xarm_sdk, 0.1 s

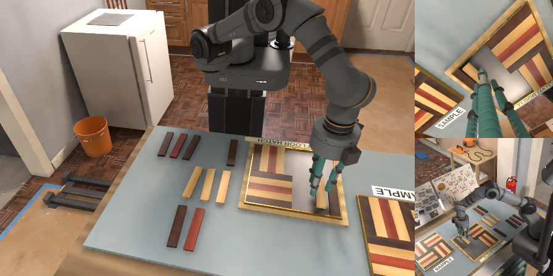R 497 284 60, -1 -1 -100, -3 -100 1, 35. Base. Camera 1062 117 667, -75 -17 -64, -19 98 -4
arm.set_servo_cartesian([497.2, 284.1, 60.5, 179.4, 0.3, -1.6])
arm.set_gripper_position(235)
base.move(0.0, 0.0, 0.0)

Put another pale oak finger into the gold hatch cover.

arm.set_servo_cartesian([497.0, 296.8, 56.5, 179.9, 0.0, -2.1])
arm.set_gripper_position(170)
base.move(0.0, 0.1, 0.0)
